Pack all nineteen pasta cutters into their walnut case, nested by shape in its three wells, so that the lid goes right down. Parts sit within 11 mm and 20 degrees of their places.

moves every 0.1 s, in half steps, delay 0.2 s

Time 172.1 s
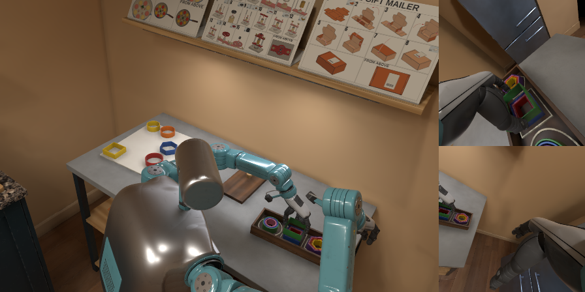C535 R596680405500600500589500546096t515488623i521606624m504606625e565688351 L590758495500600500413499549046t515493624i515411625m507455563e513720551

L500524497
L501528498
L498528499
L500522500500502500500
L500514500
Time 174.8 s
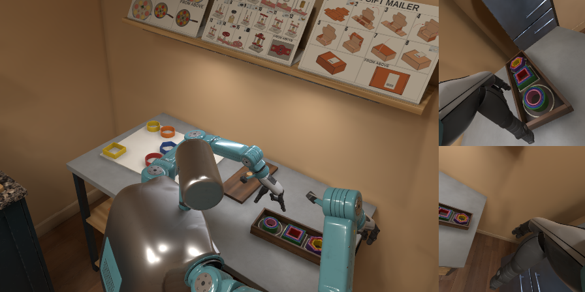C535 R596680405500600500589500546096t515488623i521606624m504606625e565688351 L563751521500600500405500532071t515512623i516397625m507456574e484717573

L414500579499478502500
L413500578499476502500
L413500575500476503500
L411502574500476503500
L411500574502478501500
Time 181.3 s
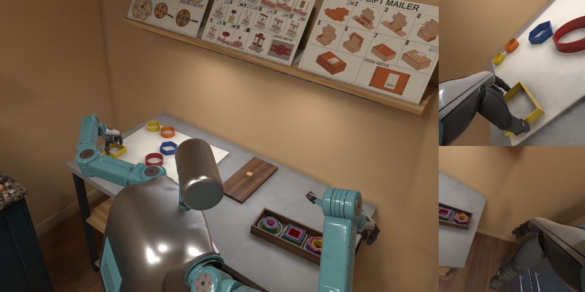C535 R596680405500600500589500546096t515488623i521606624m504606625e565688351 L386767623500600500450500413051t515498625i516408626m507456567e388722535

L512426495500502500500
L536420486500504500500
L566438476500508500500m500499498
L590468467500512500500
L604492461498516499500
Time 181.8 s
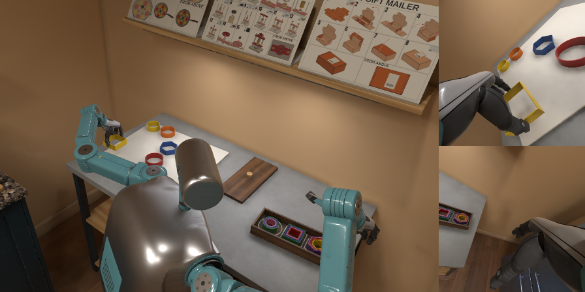C535 R596680405500600500589500546096t515488623i521606624m504606625e565688351 L391751621500600500449500414051t515498625i516408626m507456564e386715532

L608500459498520499500
L611502459498522499500
L609502457498524499500
L609502457500524497500
L609502457500524497500
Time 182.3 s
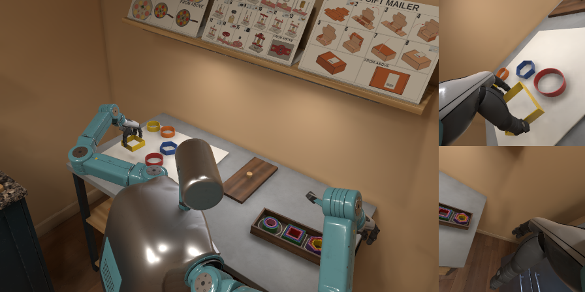C535 R596680405500600500589500546096t515488623i521606624m504606625e565688351 L418748611499600500435499424051t515498624i516408626m507455563e384714527

L609502455498524499500
L607502453498524499500
L606502452500524500500
L606500452501524498500
L607500450500524497500
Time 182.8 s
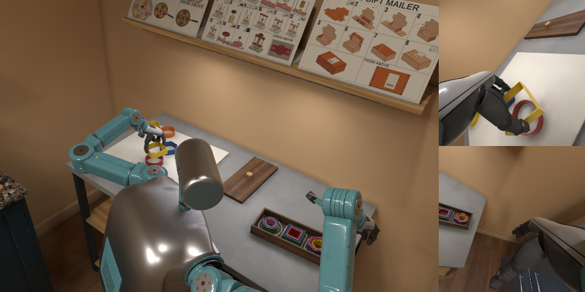C535 R596680405500600500589500546096t515488623i521606624m504606625e565688351 L446749600499600500421499439051t515498624i516408626m507455563e385713531

L606500449498524499500
L603500446498524499500e527498551
L601502445498524499500e533502556
L601500445498524499500e539500561
L601500442500524500500e547496565
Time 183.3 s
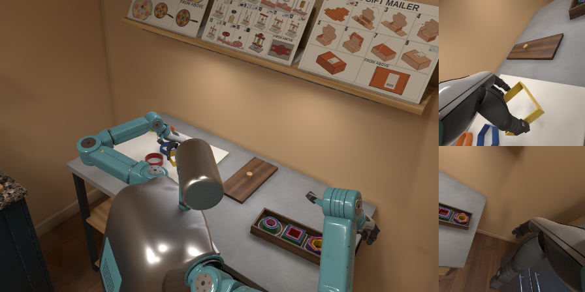C535 R596680405500600500589500546096t515488623i521606624m504606625e565688351 L473749586499600500409500457051t515498624i516408626m507455563e392712543

L600500441500524500500e553500567
L598502440501522498500t502489500i500511500e563506568
L598502437500522497500
L596500436498524499500
L596500433500524500500
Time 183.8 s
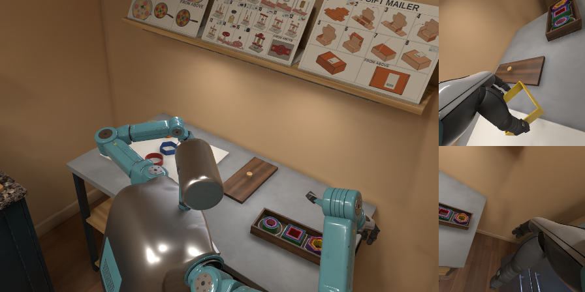C535 R596680405500600500589500546096t515488623i521606624m504606625e565688351 L500749571499600500403500477051t516498624i516408626m507455563e407712561

L595500431500524500500
L593502430500524500500
L592500432498524499500t499489501i500511501
L592500429500522497500
L589500426501522498500e625512519
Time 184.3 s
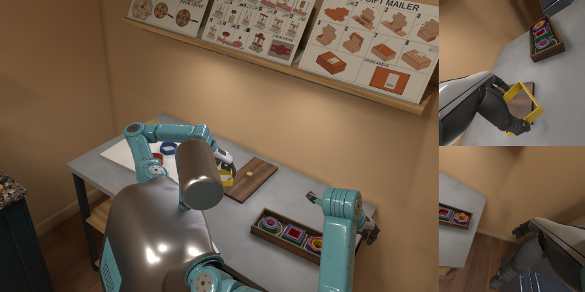C535 R596680405500600500589500546096t515488623i521606624m504606625e565688351 L525749554499600500400499499051t517498624i515408625m507455563e436716576

L589500423500524500500e622508509
L589500423500524500500e620508499
L586500424500524497500e618506487
L586502424500524497500e612504478
L586500421498522499500
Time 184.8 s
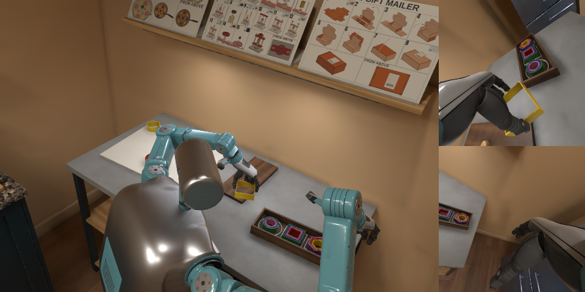C535 R596680405500600500589500546096t515488623i521606624m504606625e565688351 L548749534499600500402499520051t515498625i515408626m507455562e468718577

L584500419500522500500
L584500419501522498500
L584500419500522497500
L583500421498518499500
L581502420498514499500e585494433
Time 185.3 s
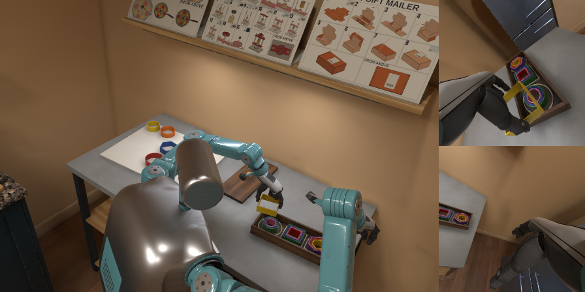C535 R596680405500600500589500546096t515488623i521606624m504606625e565688351 L570750514499600501408499539051t515498625i515408626m507455562e497719566

L573510429500510497500e571496437
L557524444500506497500e550506449
L537530464
L519530485
L507524495
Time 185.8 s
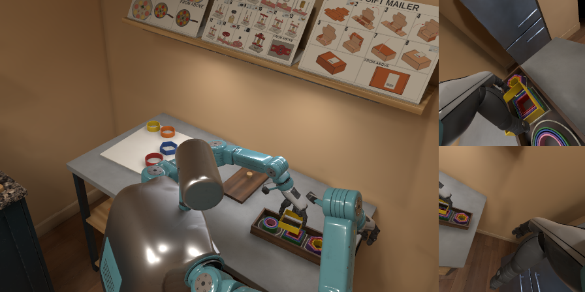C535 R596680405500600500589500546096t515488623i521606624m504606625e565688351 L589753496499600500413499549051t515498625i515408626m507455562e513719551

L502516501
L500506500
hold
L500500500t499489500i501511501
hold
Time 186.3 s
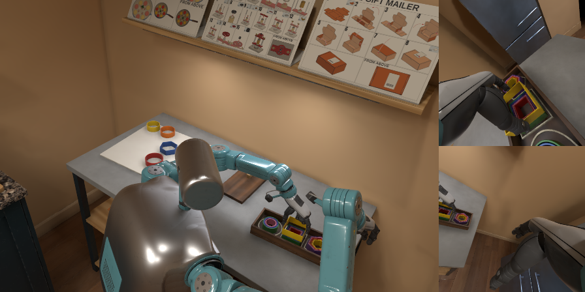C535 R596680405500600500589500546096t515488623i521606624m504606625e565688351 L590757494500600500413500549051t515498625i515408626m507455562e514721551

hold
L500504500
L500510500502502501500
L500514500
L500516500
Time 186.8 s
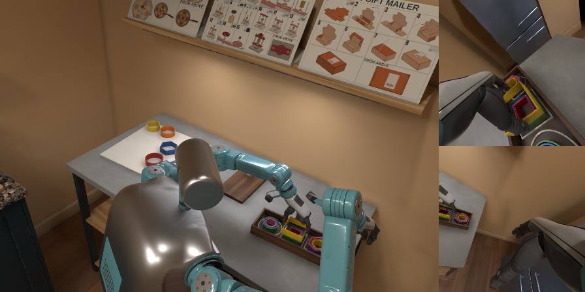C535 R596680405500600500589500546096t515488623i521606624m504606625e565688351 L590758494500600500413500549051t514497625i515407626m507455562e514722551

L500520500500502500500
L500524500
L500526500500502500500
L500528500
L500522500
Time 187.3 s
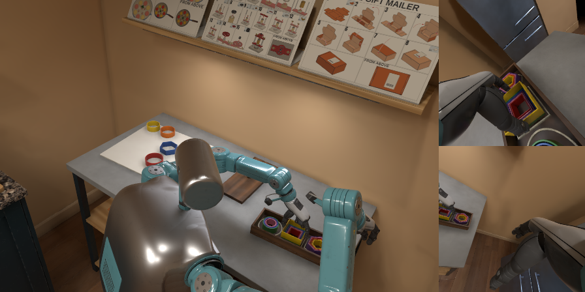C535 R596680405500600500589500546096t515488623i521606624m504606625e565688351 L590763494499600501414499550051t514497624i515407626m507455562e513725551

L500514500
Lt501490500i500512501
hold
hold
Lt500495501i500506501
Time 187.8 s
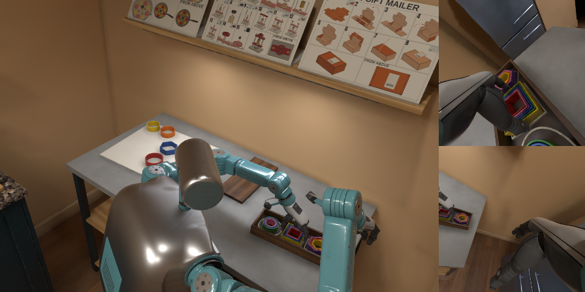C535 R596680405500600500589500546096t515488623i521606624m504606625e565688351 L590767494499600500414499551051t514498624i515408626m507455562e513727551

Lt500499500i501500500
Lt500501500i501499500
Lt500501500i500498500
Lt500502500i500498500
L500498500t500502500i500497500
L500488500t500508500i500492499m500501504
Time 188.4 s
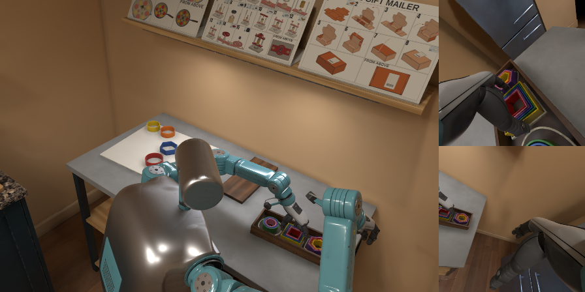C535 R596680405500600500589500546096t515488623i521606624m504606625e565688351 L590767494499600501414499551055t514500624i515405626m507455562e513727551

L500476500t501511499i500490498m500501506
L499454502m500499507
L492436506t501505499m500500506
L471438530500496500500m500500506e479462530
L447452555500492500500
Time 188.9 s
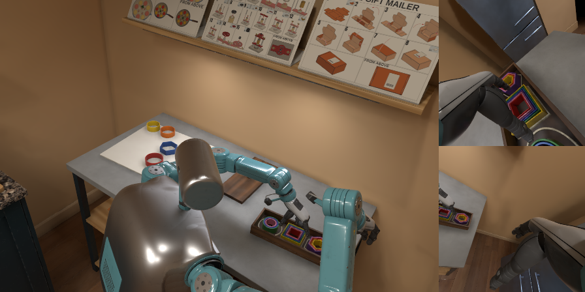C535 R596680405500600500589500546096t515488623i521606624m504606625e565688351 L589758495499600501414499551071t515511623i515396624m507455570e513723551

L430474574500486500500
L422490580500480500500
L419500583502476501500
L419502583500474503500
L418502585499474502500e398496549
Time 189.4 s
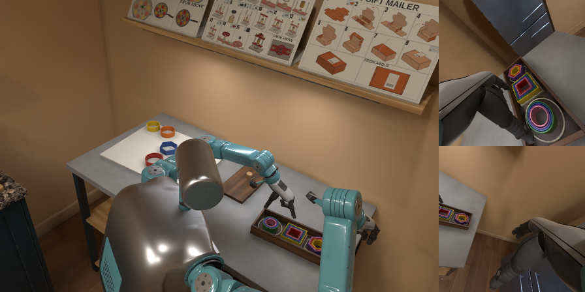C535 R596680405500600500589500546096t515488623i521606624m504606625e565688351 L572751513500600501407500538071t516512623i515396624m507456574e495719567

L416500583499474502500
L418500582502476501500
L420502582500476503500
L419502583499474502500
L419500583500474500500
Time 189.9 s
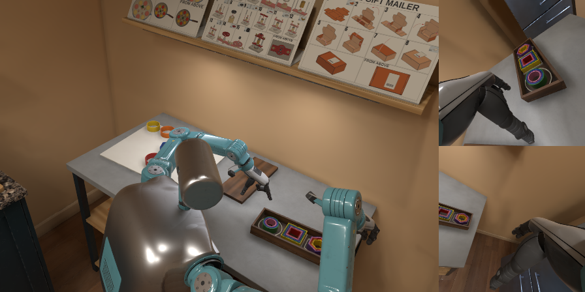C535 R596680405500600500589500546096t515488623i521606624m504606625e565688351 L551752534500600500401500516071t516512623i515396624m507456574e467719577

L419500583502474501500
L419500583500474503500
L419502583499474502500
L420500582500476500500
L420500582502476501500
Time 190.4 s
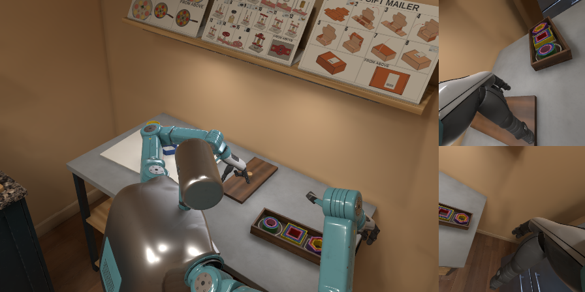C535 R596680405500600500589500546096t515488623i521606624m504606625e565688351 L529752556500600500400500492071t516512623i515396624m507456574e437716576

L419500583502474501500
L419500583500474500500e418490457
L419500583500474500500
L420500582500474500500
L419500583499474502500
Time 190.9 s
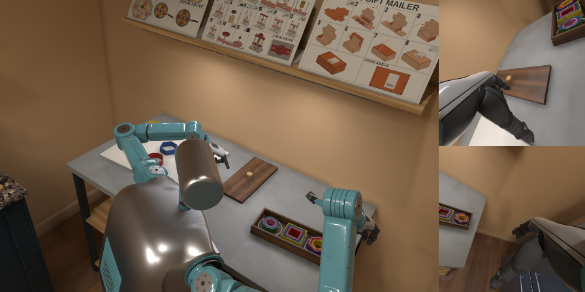C535 R596680405500600500589500546096t515488623i521606624m504606625e565688351 L508752577500600500405500470071t516512623i515396624m507456574e413712565

L419500583500474500500
L419500583502474501500
L419500580502474501500e470500471
L419500580500474500500
L419500583500474500500
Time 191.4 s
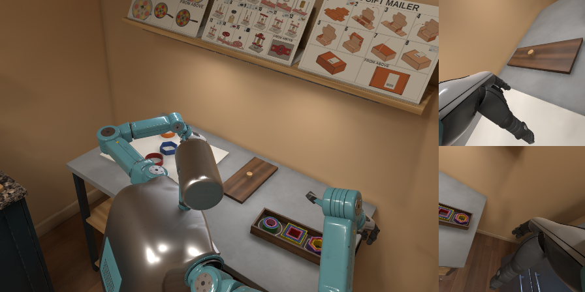C535 R596680405500600500589500546096t515488623i521606624m504606625e565688351 L487752599500600500414500448071t516512623i515396624m507456574e401710555

L419500583502476501500
L419500583502476501500
L420500582500476500500e498506499
L420502582500478500500
L424508577502484501500
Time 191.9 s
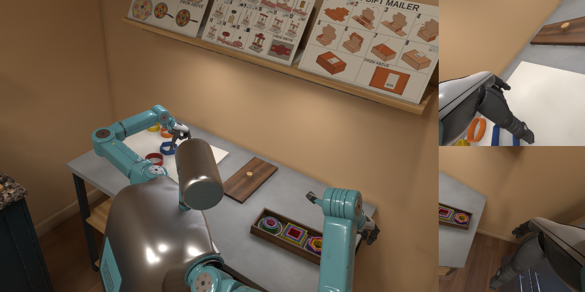C535 R596680405500600500589500546096t515488623i521606624m504606625e565688351 L465752620500600499428500431071t516512623i515396624m507456574e399710552

L442526561502490501500
L462544541502494501500
L482544521
L493532508
L500516500
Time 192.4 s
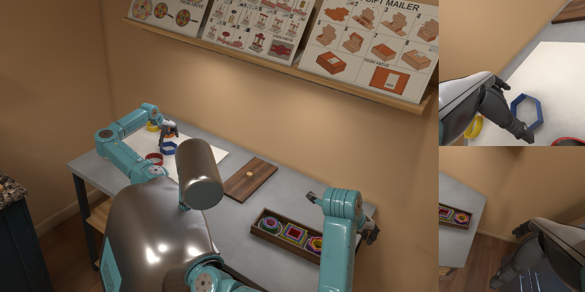C535 R596680405500600500589500546096t515488623i521606624m504606625e565688351 L452759634500600499434500425071t515512623i515396624m507456574e401712554

hold
hold
hold
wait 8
L500518500t500495502i500502501
L499536502t500489501i500508501
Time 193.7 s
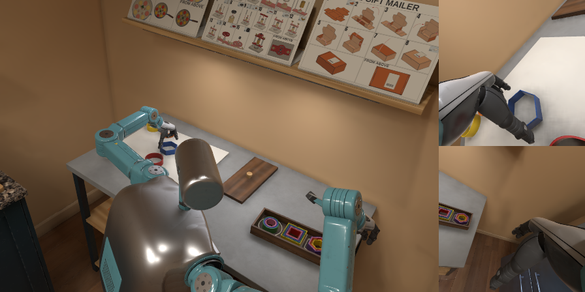C535 R596680405500600500589500546096t515488623i521606624m504606625e565688351 L452761634500600500434500425071t515512623i515396624m507456574e401712554

L499536502t500485501i500512501
L500524500i500512500
Li500510500
L500504500t500507499i500501501
Lt500502501i500504501m500500499
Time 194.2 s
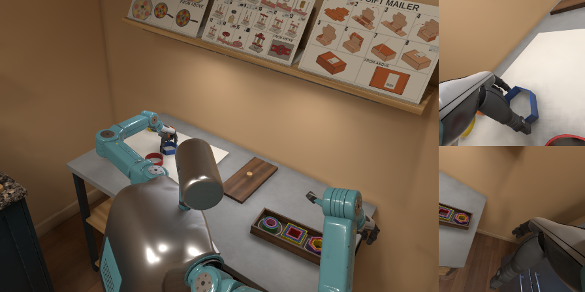C535 R596680405500600500589500546096t515488623i521606624m504606625e565688351 L452767634500600500434500425052t516499625i515407625m507456574e401713555

Lt500495502i500507501m500500497
Lt500490501i500511500
Lm500500497
Lm500500497
Lm500500497
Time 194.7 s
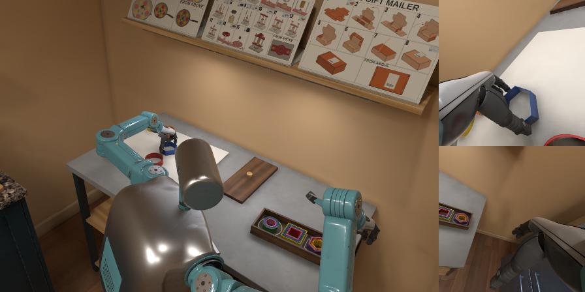C535 R596680405500600500589500546096t515488623i521606624m504606625e565688351 L452768634500600500434500425053t515501625i515411626m507456571e401713555

Lm500500497
L500494500m500500497
L500484500
L500464500m500500497
L500442500
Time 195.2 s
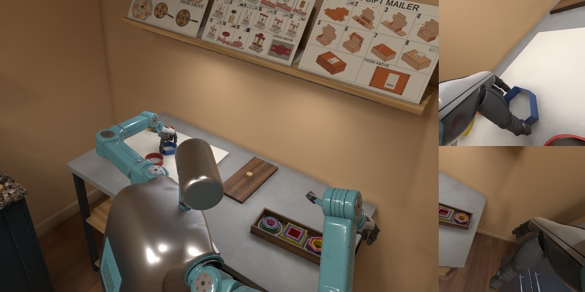C535 R596680405500600500589500546096t515488623i521606624m504606625e565688351 L452767634500600500434500425054t515502625i515411626m507456567e401713554

L512426492e500496500
L535424478m500499498
L564440460500502500500
L586470448500504500500
L597492441500504500500
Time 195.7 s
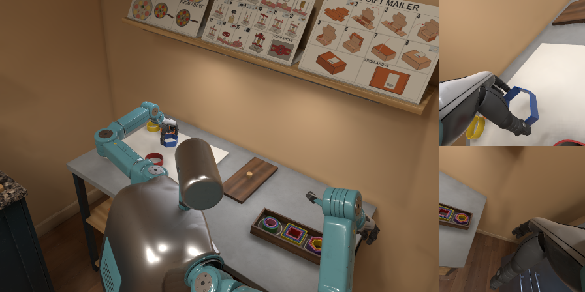C535 R596679405500600500589500546096t515488623i521606624m504606625e565688351 L457751631500600500434500425054t515502625i515411626m507455564e401711555

L599502438500504500500
L599502438500506500500
L598502437498508499500e533506529
L599500435498506499500e538512533
L598500434500506500500
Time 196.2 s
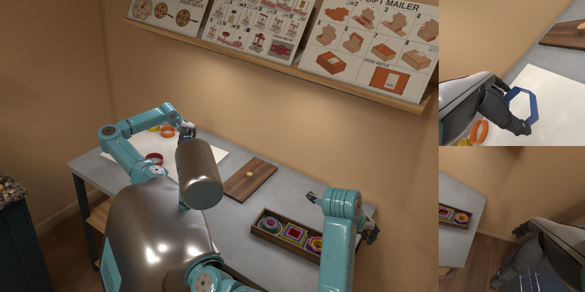C535 R596680405500600500589500546096t515488623i521606624m504606625e565688351 L482749616500600500431500428054t515502625i515411626m507455563e406710559

L598500434500506500500
L596502433498506499500
L595500431498506499500
L593500430500508500500
L593502427500508500500
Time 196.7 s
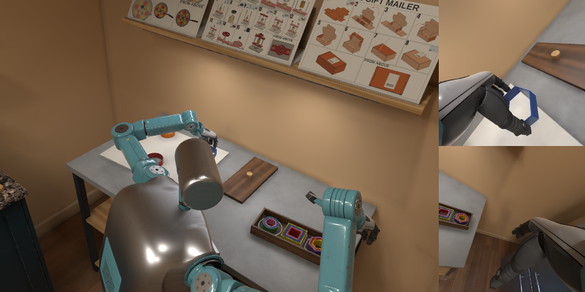C535 R596680405500600500589500546096t515488623i521606624m504606625e565688351 L507749599500600500427500431054t515502625i515411626m507455563e420713569

L592502426500506500500
L590500425500506500500
L589500423500506500500
L587500422500506500500e606510513
L587500422500506500500
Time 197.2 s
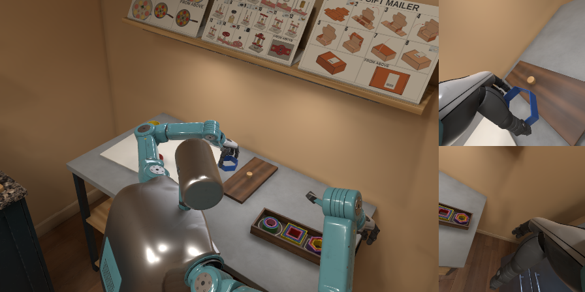C535 R596680405500600500589500546096t515488623i521606624m504606625e565688351 L531749579500600500424500436054t515502625i515411626m507455563e445718577

L584500419500506500500
L582502418500506500500
L579502415501506498500
L579502413501506498500e604500472
L579500413500506500500e603494465
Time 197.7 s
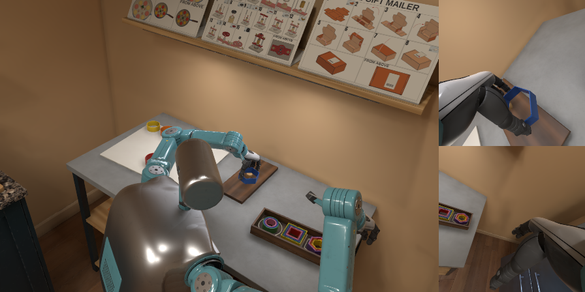C535 R596680405500600500589500546096t515488623i521606624m504606625e565688351 L553749559499600500420499440054t515502625i515411626m507455563e474721576

L576500413500506500500
L573500410500506500500
L572500409498506499500
L573500407500508497500
L570502408501508498500e579490431
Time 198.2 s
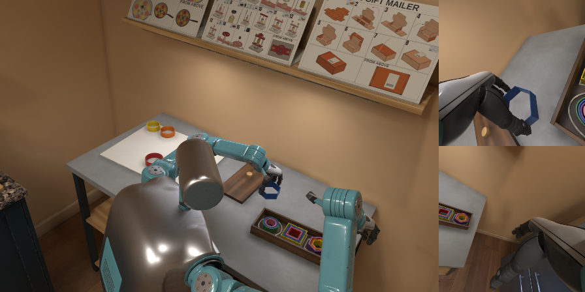C535 R596680405500600500589500546096t515488623i521606624m504606625e565688351 L574750536499600500417499444054t515502625i515411626m507455563e500720564

L569502406500506500500e574486424
L567500405500506500500e570486420
L567500405500506497500
L567500405500506497500
L566500404
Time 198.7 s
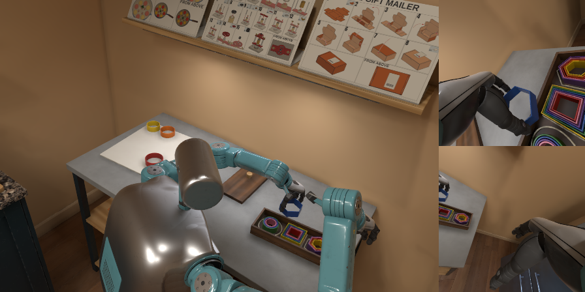C535 R596680405500600500589500546096t515488623i521606624m504606625e566689351 L592750511499600500414499449054t515502625i515411626m507455563e519717544

L564500402500504500500e544466392
L559508411501504498500t499492501i501509500e532456397
L549520429e522476411
L535530451
L521532476498502499500
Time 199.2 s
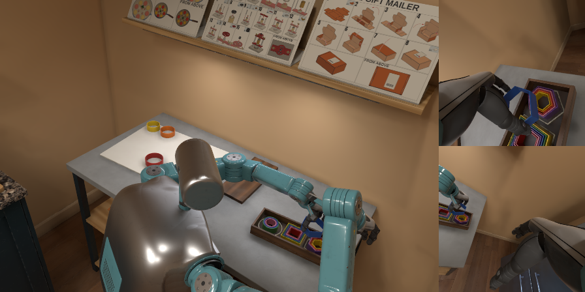C535 R596679405500600500589500546096t515488623i521606624m504606625e565688351 L608751487499600501412499452054t515502625i515411626m507455563e530711517

L508526491
L501516498
L500508500
hold
hold
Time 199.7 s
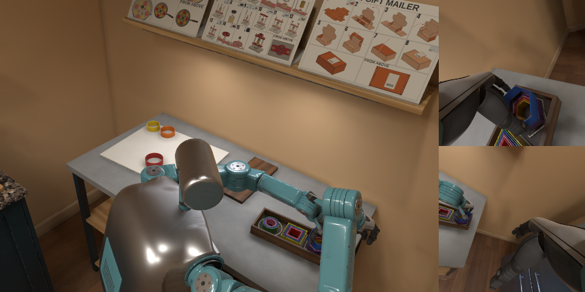C535 R596680405500600500589500546096t515488623i521606624m504606625e565688351 L612757482499600501412500452054t514502625i516411626m507455563e531714513

hold
L500504500500498500500
L499510502
L499514502498498499500
L500516500500498497500t501491501
L500520500
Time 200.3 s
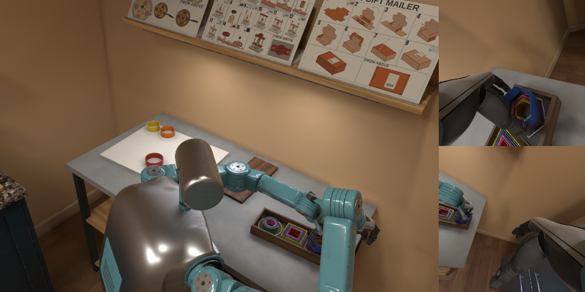C535 R596680405500600500589500546096t515488623i521606624m504606625e565688351 L612759482499600501412500452054t514502625i516411626m507455563e531715513

L497524500500498500500
L496528502
L499528502500498500500
L500522500
L498514499
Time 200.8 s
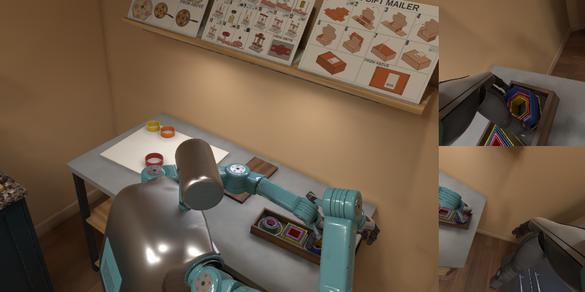C535 R596680405500600500589500546096t515488623i521606624m504606625e565688351 L612765482500600500413500450054t515502625i516411626m507455563e531718514

L500508500
hold
hold
hold
Lt501496501i500504501
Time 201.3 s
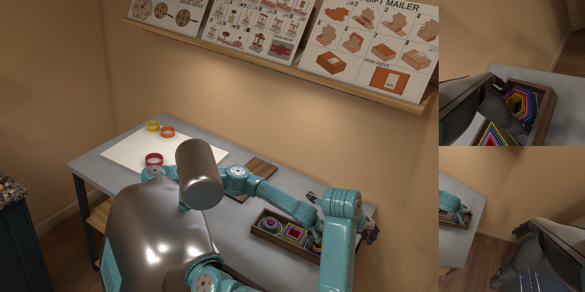C535 R596680405500600500589500546096t515488623i521606624m504606625e565688351 L612767482500600500413501450056t515503625i515410626m507455563e531720513

Lt501500500i500500501
Lt500501500i500499500
Lt500502500i500499500
L500500500i500498499
L500498500t500503500i500497500
L500488500t500505499i500491500m500501504
L500478500m500501506
L498458499t500502499i500494499
L497440503t501500500m500500506e499462504
L484430521t500501500i499495499m500500506
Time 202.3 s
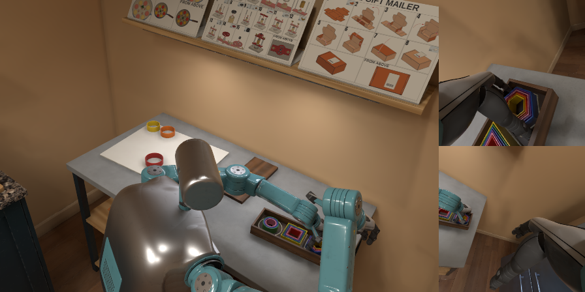C535 R596680405500600500589500546096t515488623i521606624m504606625e565688351 L612765482500600500413500450064t515508624i516402626m507456567e531717514

L466436542t500499500i500496499
L449460564i500497499e473472591
L437486578t500499500e463484606
L429500584e455498609
L428504586e447502603
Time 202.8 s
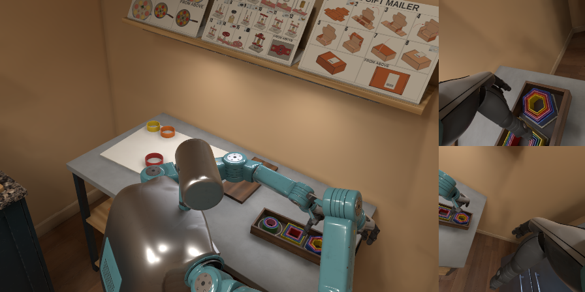C535 R596679405500600500589500546096t515488623i521606624m504606625e565688351 L604750492501600501414501450065t515507624i515399625m507456574e525709531

L429502587
L429500587
L429502587
L429504587
L429502587e415502572
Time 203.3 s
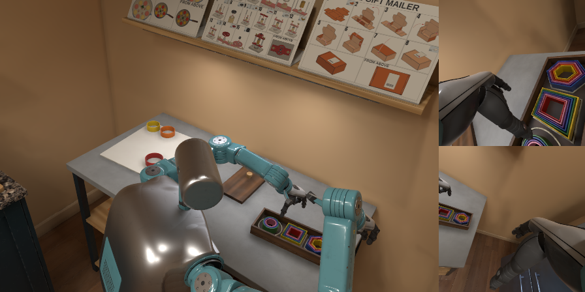C535 R596680405500600500589500546096t515488623i521606624m504606625e565688351 L585750514501600500413501450065t515507624i515399625m507456574e509710555

L430500585
L430500585
L430502585
L430502585
L432500581499500502500
